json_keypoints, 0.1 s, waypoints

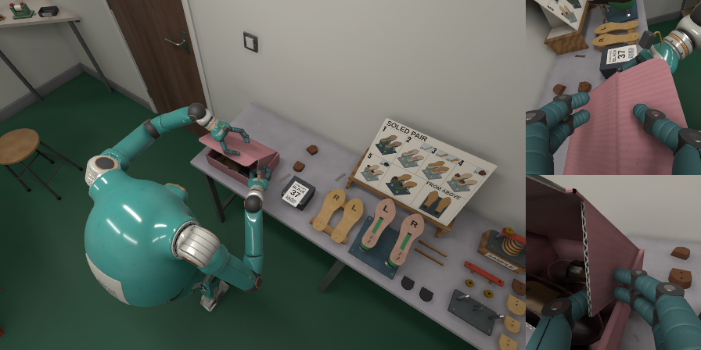R 512 -158 131, 86 40 -31, 42 -91 -2, 0, tips 0 -9 146, 12 8 145, -12 7 145. L 487 -71 259, 20 -72 -67, -95 3 -32, 49, tips 0 31 144, 12 -35 146, -12 -35 147. Base. Camera -90 -584 1213, 45 31 -84, 55 -83 -2
{"right": {"points": [408.6, -206.8, 168.2, 507.5, -149.3, 130.8, 515.9, -167.4, 130.3], "thumb": [0.0, -9.2, 145.8], "index": [11.5, 8.1, 145.5], "middle": [-11.5, 7.2, 145.4]}, "left": {"points": [463.0, 15.5, 339.4, 454.6, -69.5, 248.4, 519.9, -71.7, 270.5], "thumb": [0.0, 31.1, 144.3], "index": [11.5, -35.1, 146.5], "middle": [-11.5, -34.9, 146.5]}, "base": [0.0, 0.0, 0.000]}

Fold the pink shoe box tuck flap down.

{"right": {"points": [409.0, -207.4, 171.8, 507.6, -149.6, 133.8, 516.0, -167.7, 133.4], "thumb": [0.0, 3.9, 139.3], "index": [11.5, -7.3, 138.4], "middle": [-11.5, 4.0, 144.3]}, "left": {"points": [461.3, 15.5, 306.3, 450.6, -68.8, 212.9, 524.4, -71.4, 240.0], "thumb": [0.0, 41.4, 145.9], "index": [11.5, -35.4, 146.4], "middle": [-11.5, -34.7, 146.5]}, "base": [0.0, 0.1, 0.000]}
